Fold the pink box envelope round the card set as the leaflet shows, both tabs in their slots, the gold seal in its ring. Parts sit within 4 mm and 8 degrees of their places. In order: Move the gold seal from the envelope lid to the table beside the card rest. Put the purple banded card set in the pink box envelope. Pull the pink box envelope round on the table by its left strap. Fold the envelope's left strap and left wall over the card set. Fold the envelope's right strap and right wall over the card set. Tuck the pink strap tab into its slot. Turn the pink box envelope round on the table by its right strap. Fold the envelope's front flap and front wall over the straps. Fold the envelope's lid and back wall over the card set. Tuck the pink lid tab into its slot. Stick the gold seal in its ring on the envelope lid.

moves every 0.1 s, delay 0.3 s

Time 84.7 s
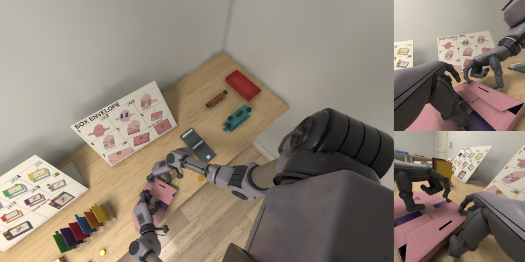C567 R450732281484588455401484504037t515511615i524582615m505543574r489540566l473538559e537647270 L443726261513576563561544434030t515484610i524423614m505457573r489460565l473462559e500648182

R501503499i500502502 L488502480491515508500t500509501r500500502
L487501481491515508500
L488502481491515507500
Ri500503501 L487502482491515507500
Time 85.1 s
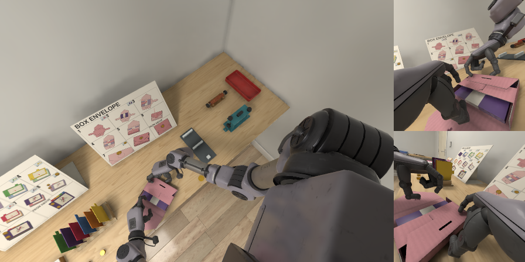C567 R450732281485588455401485504036t515511615i524582615m505543574r489540566l473538559e537647270 L438726253517585550541540418029t516483610i524423612m505457574r489460566l473462559e495648179

L488502481491515507500
L488503481491516508500
L490505481490515508500
L490507481489514509500
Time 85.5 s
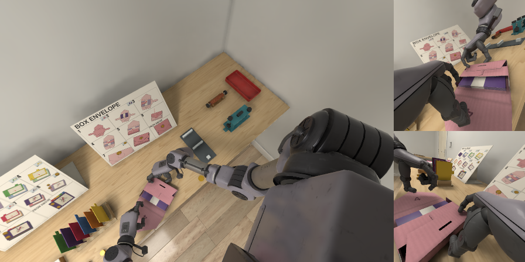C567 R450731281485588455401485504036t515511615i524582616m505543574r489540566l473538559e537647270 L432727245516592535518532407032t516486610i524422611m505457574r489460566l473462559e489647178

L492511481489512509500
L493512482489512509500
L495511485490510508500
L496508489493507506500
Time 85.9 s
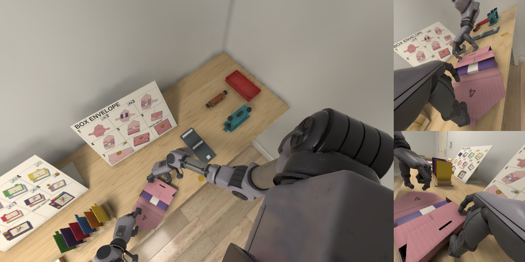C567 R450732281485588455401485504037t515511615i524582616m505543574r489540566l473538559e537647270 L428730236510598518494519402032t516486610i524422611m505457575r489460566l473462559e483647178

L498505493496504504500
hold
L500500500
hold
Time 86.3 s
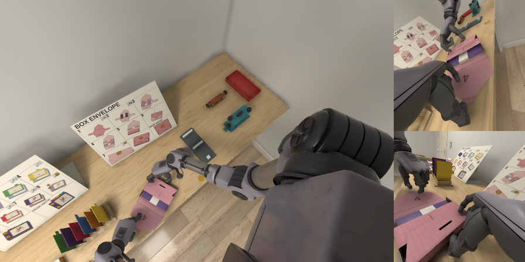C567 R450732281485588455401485504037t515511615i524582616m505543574r489540566l473538559e537647270 L425734230502600506480506402032t516486610i524422611m505457575r489460566l473462559e481646180

L500501500
R501503498500503499500 L501505498502499499500
R501503497500505499500 L502508497503498499500
L502507498500498500500
L502504503498499501500t500498499i500502499
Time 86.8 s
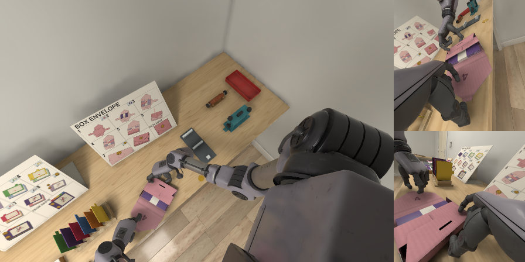C567 R450732281485588455401485504037t515511615i524582616m505543574r489540566l473538559e537647270 L425735230501600505480505402032t516486610i524422611m505457575r489460566l473462559e481646181

L503503504t500497500m500500499
L503503502t500493499i499506498m500500497r500500498l500500498
L503502501t501487498i499512496r500500497
Lt502481495i499518493m500500497r500500497l500500497
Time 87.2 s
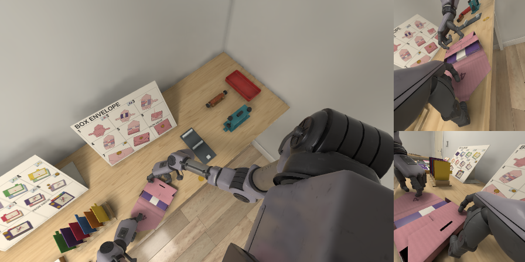C567 R450732281483588456402485508037t515511615i524582616m505543574r489540566l473538559e538647268 L426737230501600505482506402030t516485609i524423610m505457574r489460566l473462559e481646181

L503501503497500500500t501500500i500497501m500500502r500500502l500500502
L503500505494500500500
Ri500501501 L503499506493500501500t501505501l500500502
Rt502500500 L502498503492500502500
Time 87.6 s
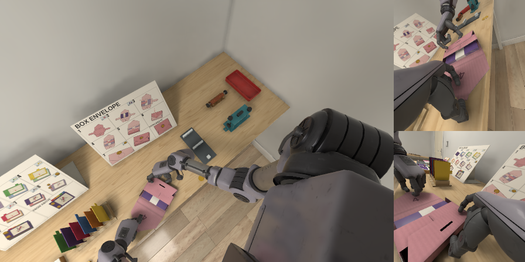C567 R449732281483588456402485508037t515511615i524582616m505543574r489540566l473538559e538647269 L426737229500600505481505402019t515479608i523435606m505457571r489460563l473462557e482646181

L502499503493500501500i500497502
L502500503494500501500i500496502
Ri500500501 L502501502495500501500t501499500
L502502501495500501500t500496500i500499502
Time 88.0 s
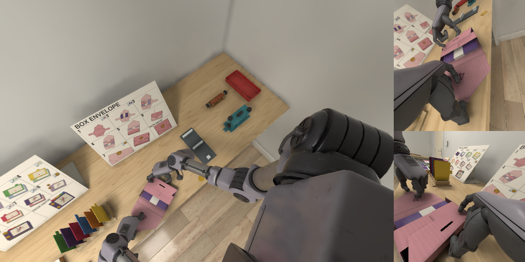C567 R449731281483588456401485508037t514511615i524583616m505543574r489540566l473538559e538647268 L427737231498600494481494402026t515483609i523428608m505457574r489460566l473462559e484646185

Rt503500500 L503502501496500501500t500494499i500502501r500500499
Ri500500501 L503502501497500501500t501490497i500506499m500500497r500500497l500500498
L504503501t501483495i499512496
Rt503501500 L504503502500499499500t502476493i499517493m500500497r500500497l500500497
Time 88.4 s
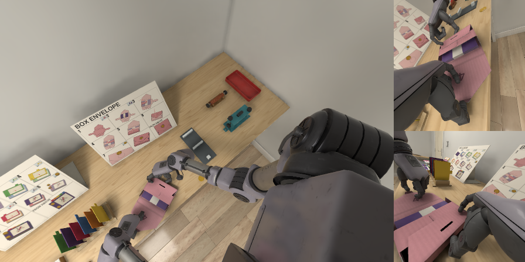C567 R449732281483588456401485508037t514510615i524583616m505543574r489540566l473538559e538647268 L427737231497599488481487403026t515483609i523428608m505457574r489460566l473462559e485646188

L505502503503499499500t502478493i499514493m500500497r500500497
R502503498500501499500i500499501 L503501502505500499500t501486496i499510497m500500497r500500497l500500498
L502502500509500498500t499514506i501487508m500500504r500500504l500500503
Ri500498500 L500501500511500498500t499518506i501487507
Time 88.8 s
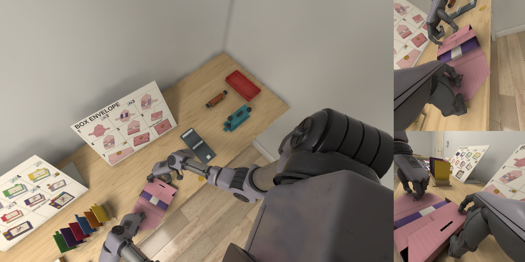C567 R449731281483588456402484508037t515511615i524583616m505543574r489540566l473538559e538647269 L428737232498599487482487403000t516464604i522443603m505456571r489460563l473462557e486646189

R501503499 L499499499508500499500t499523505i501484505
L499498500t499520504i501489502l500500501
Ri500497500 L499496499498500500500t499516502
L498494497494500501500i500497500
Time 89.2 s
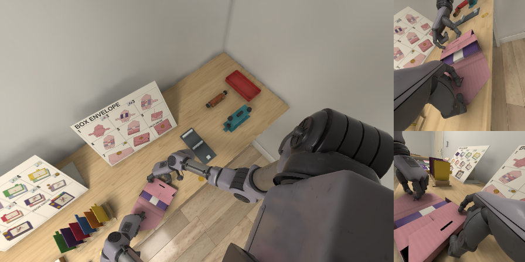C567 R450731281482588457402484508037t515511615i524583616m505543574r489540566l473538559e538647268 L428737233500600499482499402010t516471607i522436608m505457574r489460565l473462559e485647186

L495494491499500500500t500504499i500496500
L492495486505500499500t500499500i500495501
Ri500497500 L493497487505500499500t500497500
Ri500496500
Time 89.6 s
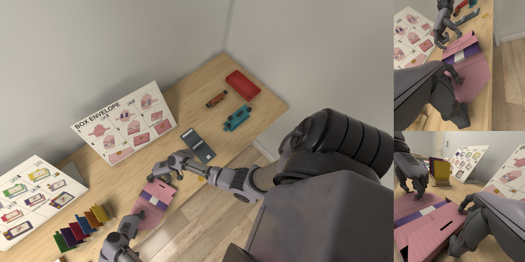C567 R449731281483588456402484508037t516511615i524583616m505543574r489540566l473538559e538647268 L428735232499600496482496402032t515489609i523427610m505456574r489460566l473462559e485647186

Rt501500499
hold
L500500500
Rt500501500
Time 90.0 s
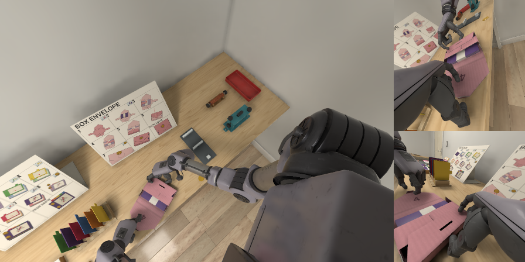C567 R449731281482588456402484508037t517511615i524583616m505543574r489540566l473538559e538647268 L426734229500600502482502402032t515486609i524422611m505456574r489460566l473462559e483647181

L499503502503501499500
Rt499500500 L498508505508503498500
Ri499496499 L498507506509503499500
L500503506
